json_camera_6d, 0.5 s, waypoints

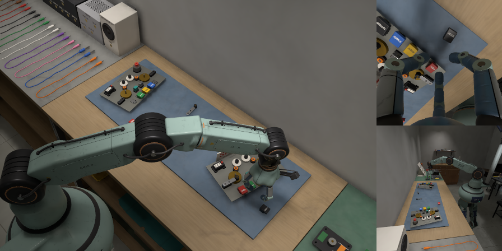R 238 212 1301, -2 63 77, -67 57 -48, 39, tips 0 -28 147, 24 14 147, -24 13 147. Base. Camera 2085, 2 -64 -77
{"arm": {"position": [0.238, 0.212, 1.301], "rotation": [0.744, 0.525, -0.412, -0.668, 0.569, -0.480], "gripper": 0.039, "thumb": [0.000, -0.028, 0.147], "index": [0.024, 0.014, 0.147], "middle": [-0.024, 0.013, 0.147]}, "base": [0.000, 0.000, 0.000]}

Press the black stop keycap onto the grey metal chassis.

{"arm": {"position": [0.237, 0.210, 1.301], "rotation": [0.752, 0.516, -0.411, -0.659, 0.573, -0.487], "gripper": 0.040, "thumb": [0.000, -0.028, 0.146], "index": [0.024, 0.014, 0.147], "middle": [-0.024, 0.014, 0.147]}, "base": [-0.042, 0.001, 0.000]}
